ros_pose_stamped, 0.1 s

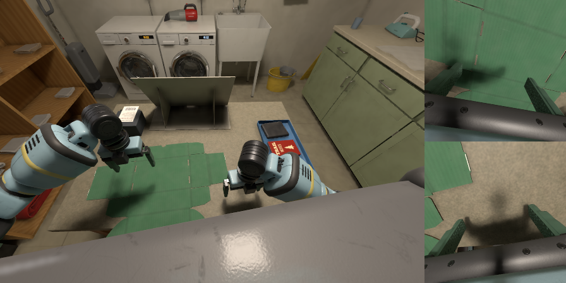R 326 -157 44, -3 0 -100, 0 -100 0, 110. L 452 204 115, -3 -1 -100, 0 -100 1, 110. Base. Head -10 52. Camera 134 -13 597, 61 -11 -78, -18 -98 0
right_pose: {position: {x: 0.3256, y: -0.1568, z: 0.0435}, orientation: {x: -1.000, y: 0.000, z: 0.014, w: 0.002}}
right_gripper: {position: 0.1100}
left_pose: {position: {x: 0.4522, y: 0.2037, z: 0.1153}, orientation: {x: 1.000, y: 0.001, z: -0.014, w: 0.003}}
left_gripper: {position: 0.1100}
base: {forward: 0.0000, left: 0.0000, turn_left: 0.000}
head: {pan: -0.178, tilt: 0.900}

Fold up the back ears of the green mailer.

right_pose: {position: {x: 0.3294, y: -0.1572, z: 0.0374}, orientation: {x: -1.000, y: 0.000, z: 0.005, w: 0.000}}
left_pose: {position: {x: 0.4543, y: 0.2031, z: 0.1115}, orientation: {x: 1.000, y: 0.001, z: -0.005, w: 0.000}}
base: {forward: -0.0002, left: -0.0002, turn_left: 0.000}
head: {pan: -0.176, tilt: 0.899}
